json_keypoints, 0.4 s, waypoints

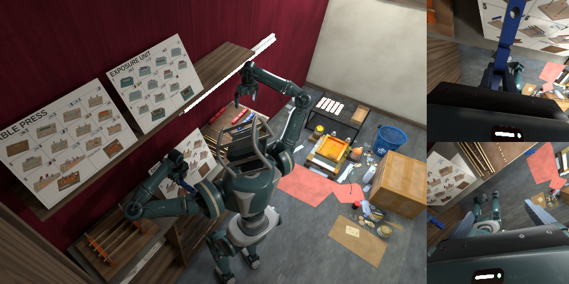R 372 -238 498, 0 0 -100, 0 -100 0, 110. L 279 247 244, 1 0 -100, 32 -95 0, 19. Base. Camera -491 518 1430, 57 -36 -74, -54 -84 -1
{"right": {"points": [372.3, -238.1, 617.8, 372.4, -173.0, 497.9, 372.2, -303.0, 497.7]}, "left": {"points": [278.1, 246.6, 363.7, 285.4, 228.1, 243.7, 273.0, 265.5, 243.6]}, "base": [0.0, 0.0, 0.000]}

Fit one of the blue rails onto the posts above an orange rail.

{"right": {"points": [372.0, -238.2, 617.9, 372.2, -173.1, 497.9, 372.1, -303.1, 497.8]}, "left": {"points": [231.6, 396.2, 363.9, 235.3, 387.7, 243.8, 229.0, 406.7, 244.0]}, "base": [0.0, -0.2, 0.000]}
